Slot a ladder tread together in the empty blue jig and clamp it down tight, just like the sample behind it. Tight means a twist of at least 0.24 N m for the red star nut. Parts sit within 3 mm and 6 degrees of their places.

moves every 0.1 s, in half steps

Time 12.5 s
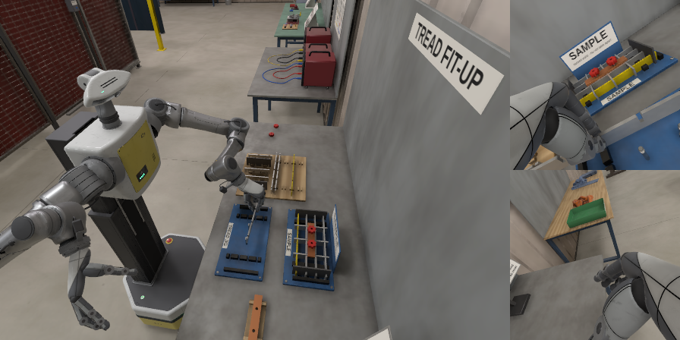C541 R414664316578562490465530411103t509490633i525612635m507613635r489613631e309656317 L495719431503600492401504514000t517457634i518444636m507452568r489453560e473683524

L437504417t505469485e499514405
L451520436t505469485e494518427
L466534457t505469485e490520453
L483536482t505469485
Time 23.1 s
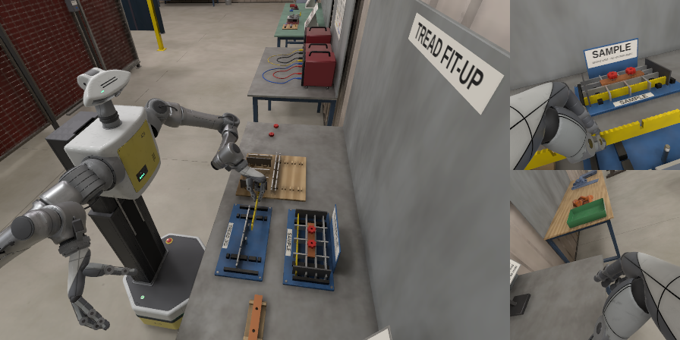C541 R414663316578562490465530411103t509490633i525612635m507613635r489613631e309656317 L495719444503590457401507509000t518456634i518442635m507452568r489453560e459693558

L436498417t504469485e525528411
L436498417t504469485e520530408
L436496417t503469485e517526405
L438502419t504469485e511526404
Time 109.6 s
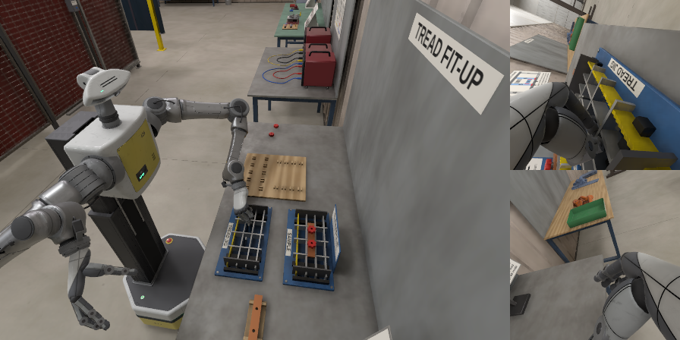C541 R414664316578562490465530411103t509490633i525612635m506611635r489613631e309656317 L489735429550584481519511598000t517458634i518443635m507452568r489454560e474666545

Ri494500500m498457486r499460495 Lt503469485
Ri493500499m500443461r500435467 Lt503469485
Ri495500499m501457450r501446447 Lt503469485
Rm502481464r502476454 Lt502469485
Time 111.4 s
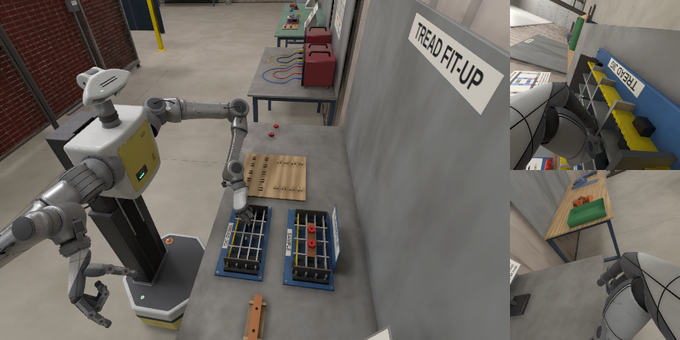C541 R415664316578562490465530411065t509495634i516605635m506547580r489543571e309656317 L489735429550584481519511598000t517458634i519442636m507452568r489454560e473666545

R533514485t501509500i500488500 L499490502
R554524476t502510500i500490500 L499476502t500501500
R568532468t502510500i500490500 L499450502i500500499
R578536466t502511500i500489500 L501424506t500501500i500499500
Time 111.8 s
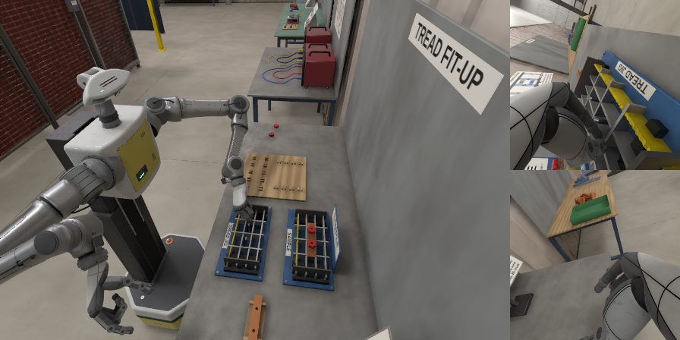C541 R427670310578562490465530411045t512507634i516590635m506547580r489543571e316651313 L489728429550584481519511598000t517459634i518442635m507452568r489454560e474661545

R583538462t502511500i500489500 L508414525t499505500i499493500m500501503r500501503
R583538460t502511500i500494500e569440480 L520418555i499493500m500503505r500502506e487406545
R581538463t502510500i500495500e575432485 L529438581m500501507r500503507
R582536465t500499500e582424489 L535458596r500501506
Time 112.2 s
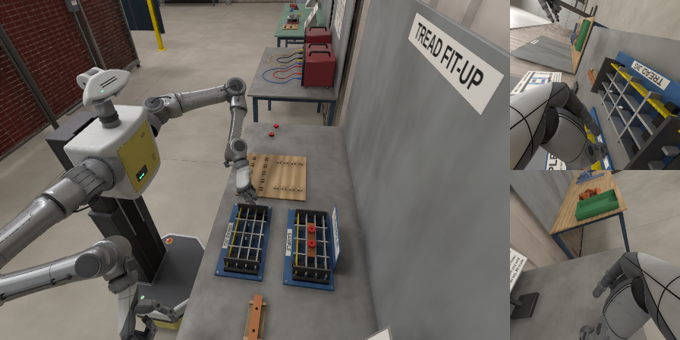C541 R446680300578562490465530411027t514521634i516581635m506547580r489543571e331639309 L494713441551584481519511598004t516464634i517434635m507454574r489457567e472644555

R583536462t500506499i501487498m500500498r500500498 L539472604m500500503r500500505
R583538460t500498500i500499500m501500500r500500501 L543476605m500500502r500500503
R582538458t500502500i499501500m500500501r500500501 L541480605t500501501m500500502r500500502
R582536458t500504500i500498500m500500501r500500501e638390541 L541478605m500500502
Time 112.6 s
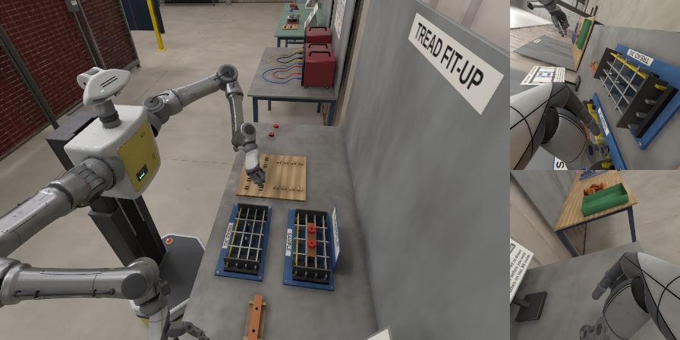C541 R464688291578562490465530411025t514521634i516578635m507547580r489543572e353618310 L504708463551584480520511597005t516465634i517434635m507453577r489456571e461633571

R575532462t501516498i502484497m500500497r500500497 L538478600m500500502
R568532468t500500501i500502500m500501500r500500499 L535480590m500500502
R552524476t499496501m500500501r500500501e600472536 L526484570m499499502
R533516485e571482529 L516490546
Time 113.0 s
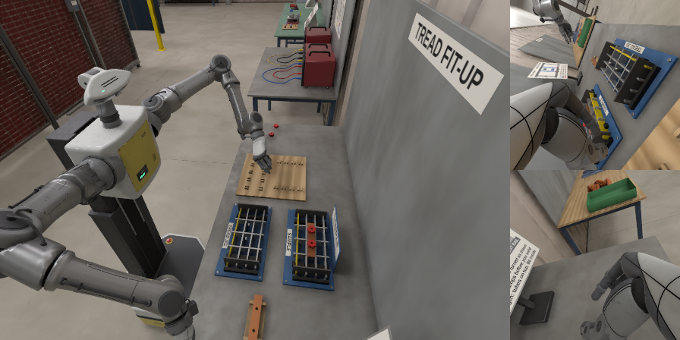C541 R478695284578562490465530411022t514524634i517577635m507547580r489543571e377607318 L511704480550584480520511597006t516465635i517434635m507453580r489456571e452624579

R515506492e542492518 L508494525
hold
hold
hold
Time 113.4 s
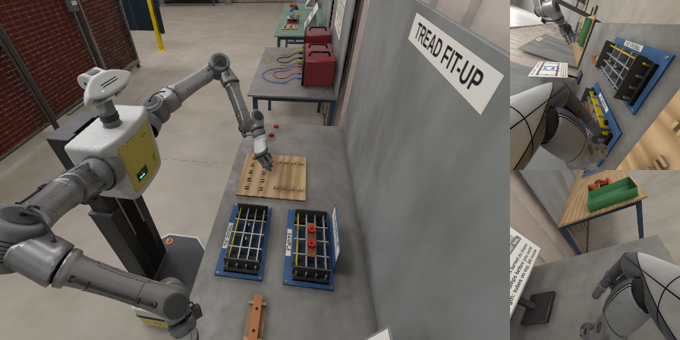C541 R479696283578562490465530411024t514523634i517579635m507547580r489543572e381606320 L512704482550584481519511597006t516465635i517434635m506453580r489456571e451622580

hold
hold
R499496502
R497494505
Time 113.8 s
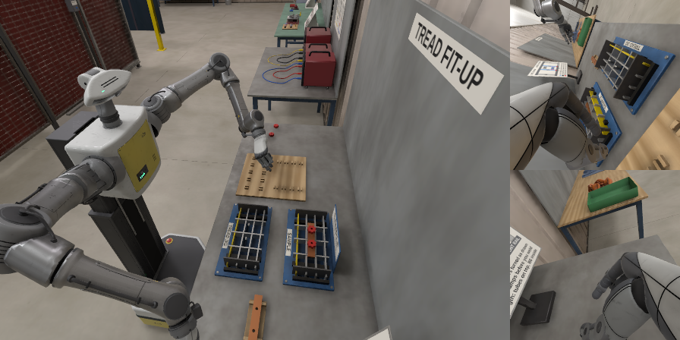C541 R479695284578562490465530411024t514523634i517579635m507547580r489543572e382606320 L512704482550584481519511598006t516465635i517434635m506453580r489456571e451622580

hold
hold
L498500500
hold
hold
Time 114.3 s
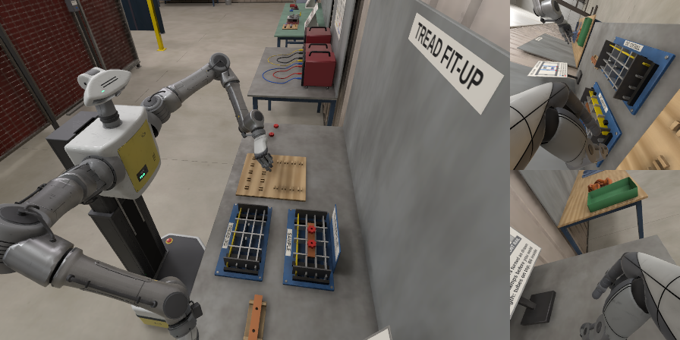C541 R479695284578562490465530411024t514523634i517579635m507547580r489543572e381605320 L512704481550584481519511598006t516465635i517434635m506453580r489456571e451623580

R496496501503502497500
R493494504509506494500
R491490504516512490500e494496500
R487488507523518484500e490492501
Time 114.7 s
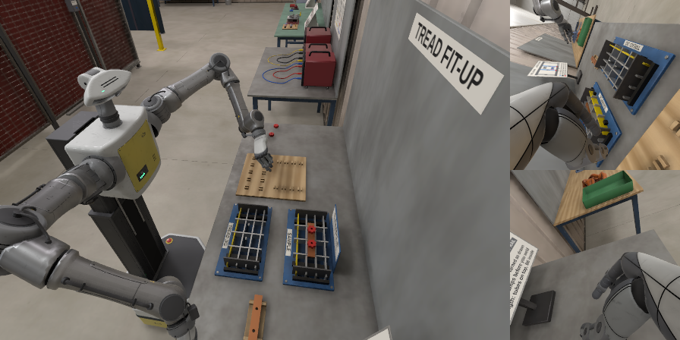C541 R478694284580559490463537415024t514523634i517579635m507547580r489543572e379605319 L512704481550584481519511598006t516465635i517434635m506453580r489456571e451623580

R486484510532522479500e483492498
R486480512541528473500e474494496
R489474513549534467500e469496493
R489472515557540463500e463500491
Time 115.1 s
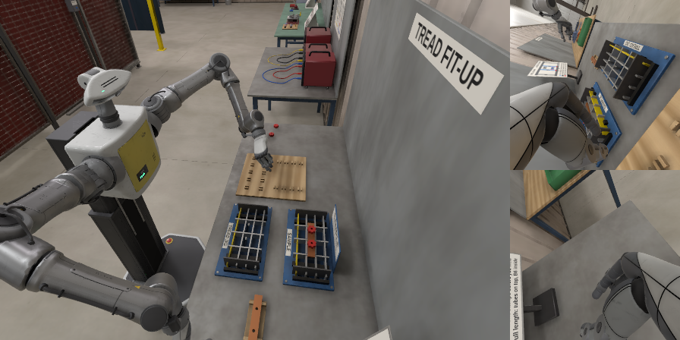C541 R477690286589545487458566438024t514523634i517579635m507547580r489543572e373604318 L512705481550584481519511598006t516465635i517434635m506453580r489456571e451623580

R492466517563544457500e458504490
R498460517571548453500e456510489
R502454516578554449500e455516485
R505452513586558447500e454524483
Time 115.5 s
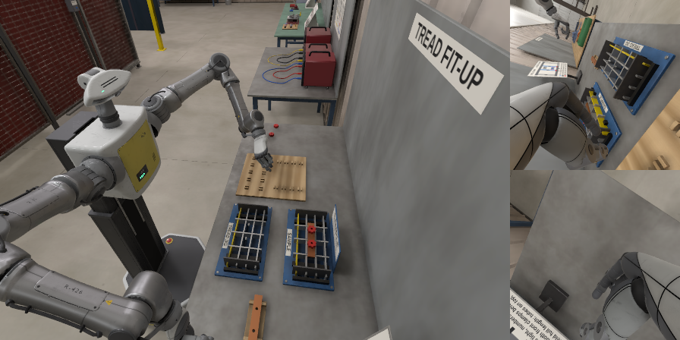C541 R477683288593525473470595487024t514523634i517579635m507547580r489543572e363606316 L512704481550584481519511598006t516465635i517434635m506453580r489456571e451623580

R508450508591560446500e456532480
R513450501597562444500e457542478
R515452494602562445500e463552476
R516458490606564446500e471558476
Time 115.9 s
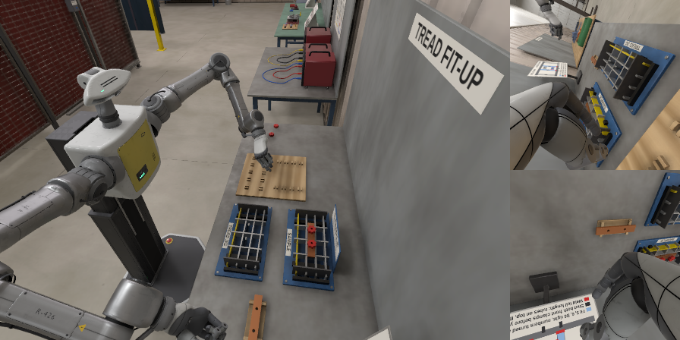C541 R479671287579519442527575561024t514523634i517579635m507547580r489543572e354613312 L512704481550584481519511598006t516465635i517434635m506453580r489456571e451623580

R517468485609564451500e480562476
R518480483612564455500e490566478
R523496484614562461500e501566479
R528510489613558467500
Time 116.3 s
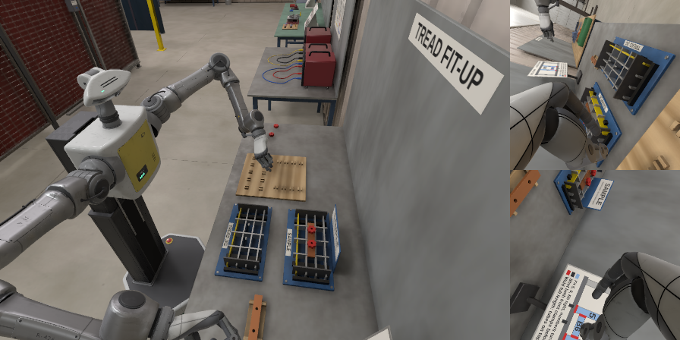C541 R483668283559549436574498567024t514523634i517579635m507547580r489543572e352625308 L512704481550584481519511598006t516465635i517434635m506453580r489456571e451623580

R531528498611554474500
R535540510609552481500
R538548521604548488500
R539552533598544496500
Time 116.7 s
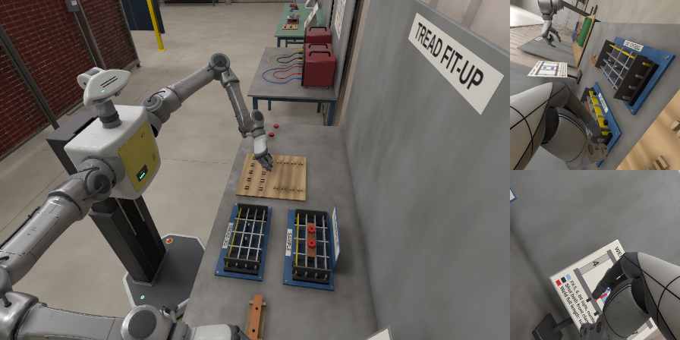C541 R491678285550581470587451511024t514523634i517579635m507547580r489543572e357637305 L512704481550584481519511598006t516465635i517434635m506453580r489456571e451623580

R539554546591538501500
R539554554582534506500e555532498
R534552561573530510500e554522501
R529546565566526514500e548516502
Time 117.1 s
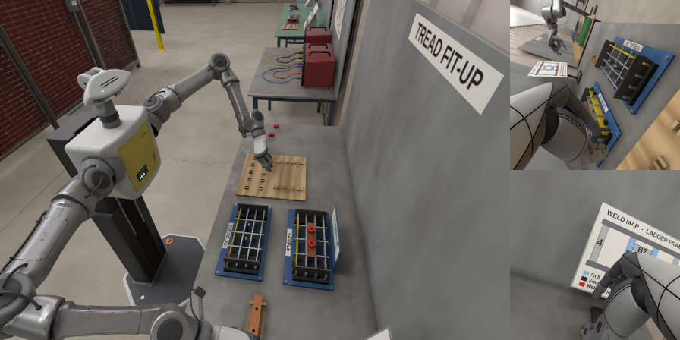C541 R500691297545588513584464459024t514523634i517579635m507547580r489543572e367643304 L512704481550584481519511598006t516465635i517434635m506453580r489456571e451622580

R523540564555522515500e544514503
R519532557545518515500e540510504
R515524550536514513500e538510505
R509518543528510512500e528506503
